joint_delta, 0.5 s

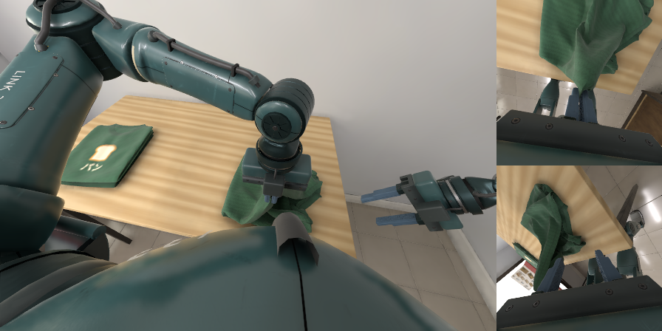R joints 4 77 -11 123 -73 69 -123, 342 -248 151, 4 62 -79, -46 -69 -56, 59. L joints 106 17 -97 122 102 -79 104, 293 5 206, 0 -3 -100, 1 -100 3, 4. Torso joints 405. Base. Head 12 50. Camera 105 16 529, 63 13 -77, 21 -98 0

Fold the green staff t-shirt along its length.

R666424388535383620776500 L531586515543538478458502 B500500500 E499499
